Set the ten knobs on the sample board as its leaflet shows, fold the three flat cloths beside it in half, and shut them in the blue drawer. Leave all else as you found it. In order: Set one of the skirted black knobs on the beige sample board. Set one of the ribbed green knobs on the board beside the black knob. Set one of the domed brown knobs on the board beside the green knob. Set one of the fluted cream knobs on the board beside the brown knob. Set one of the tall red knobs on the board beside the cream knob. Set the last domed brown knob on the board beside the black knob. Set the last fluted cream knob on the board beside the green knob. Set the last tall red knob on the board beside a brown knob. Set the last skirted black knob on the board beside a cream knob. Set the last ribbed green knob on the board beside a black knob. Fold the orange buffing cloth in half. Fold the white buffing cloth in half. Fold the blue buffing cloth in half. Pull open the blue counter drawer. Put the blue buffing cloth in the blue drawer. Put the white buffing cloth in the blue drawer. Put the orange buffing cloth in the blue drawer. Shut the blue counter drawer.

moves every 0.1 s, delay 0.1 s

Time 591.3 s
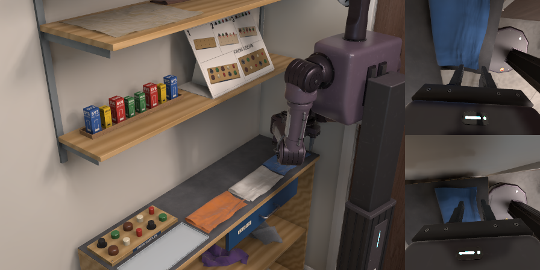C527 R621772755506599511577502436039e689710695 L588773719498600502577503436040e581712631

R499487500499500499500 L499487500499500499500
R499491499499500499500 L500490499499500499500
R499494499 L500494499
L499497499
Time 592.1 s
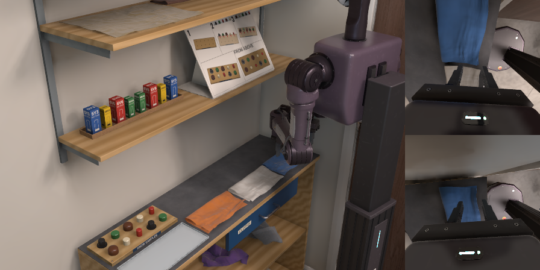C527 R620767756508599510577500436043e688710696 L588767719500600500577500436044e586712632

B491501501
B476502502
R502498496500500500500 B461503502
B452504503
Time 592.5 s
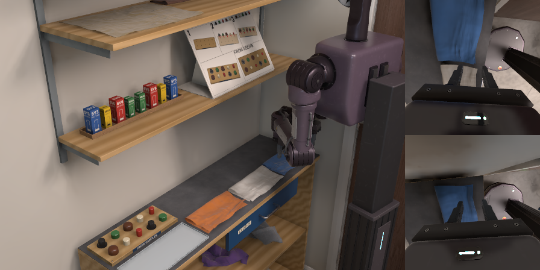C527 R624768749508599509577500436043e694710688 L592768712500600500577500436044e591712624

B450504503
B457503503
R496501504 B471502502
B489501501
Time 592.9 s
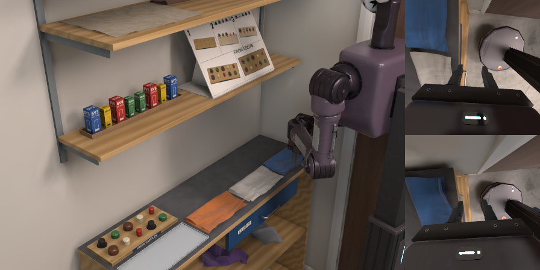C527 R635766730507599510577501437043e703710673 L604767693499600501578501437044e602712608

L496502506499500499500
hold
hold
hold
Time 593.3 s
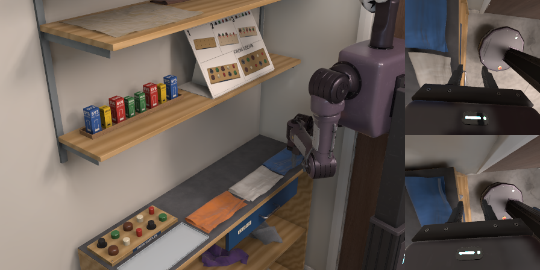C527 R633768733508599509577499437043e703710674 L601768696500600500578499437044e602712609

hold
hold
hold
hold
